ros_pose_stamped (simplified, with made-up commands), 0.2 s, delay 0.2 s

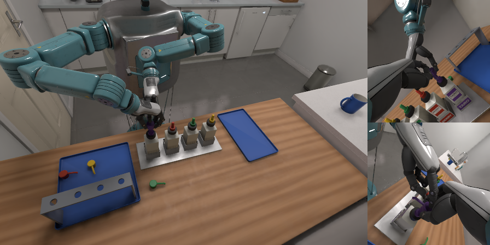R 477 -206 205, 0 0 -100, 23 97 0, 17, tips 15 29 124, 25 60 125, 7 63 125. L 424 -173 205, 35 -13 -93, -87 32 -37, 0, tips 33 -78 94, 29 -110 121, 5 -40 64. Base. Camera 869 -388 710, -50 44 -75, 57 81 10
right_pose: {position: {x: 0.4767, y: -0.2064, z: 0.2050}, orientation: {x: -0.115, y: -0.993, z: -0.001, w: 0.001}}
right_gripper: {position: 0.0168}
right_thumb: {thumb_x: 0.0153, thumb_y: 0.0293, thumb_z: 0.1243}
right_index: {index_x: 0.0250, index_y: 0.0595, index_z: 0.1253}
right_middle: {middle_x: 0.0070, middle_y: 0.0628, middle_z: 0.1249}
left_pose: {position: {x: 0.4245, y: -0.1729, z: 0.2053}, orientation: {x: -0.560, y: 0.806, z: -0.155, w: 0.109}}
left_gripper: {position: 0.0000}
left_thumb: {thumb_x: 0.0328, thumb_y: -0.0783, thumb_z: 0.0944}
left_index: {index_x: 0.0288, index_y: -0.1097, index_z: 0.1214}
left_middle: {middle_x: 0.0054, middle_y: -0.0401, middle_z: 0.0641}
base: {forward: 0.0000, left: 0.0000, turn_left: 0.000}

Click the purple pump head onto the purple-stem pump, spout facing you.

right_pose: {position: {x: 0.4767, y: -0.2072, z: 0.2019}, orientation: {x: -0.138, y: -0.990, z: -0.005, w: 0.004}}
right_gripper: {position: 0.0018}
right_thumb: {thumb_x: 0.0190, thumb_y: 0.0551, thumb_z: 0.1153}
right_index: {index_x: 0.0213, index_y: 0.0441, index_z: 0.1190}
right_middle: {middle_x: 0.0063, middle_y: 0.0533, middle_z: 0.1214}
left_pose: {position: {x: 0.4261, y: -0.1744, z: 0.2016}, orientation: {x: -0.560, y: 0.807, z: -0.155, w: 0.109}}
left_thumb: {thumb_x: 0.0324, thumb_y: -0.0786, thumb_z: 0.0950}
left_index: {index_x: 0.0289, index_y: -0.1103, index_z: 0.1216}
left_middle: {middle_x: 0.0054, middle_y: -0.0400, middle_z: 0.0643}
base: {forward: -0.0001, left: 0.0001, turn_left: 0.000}
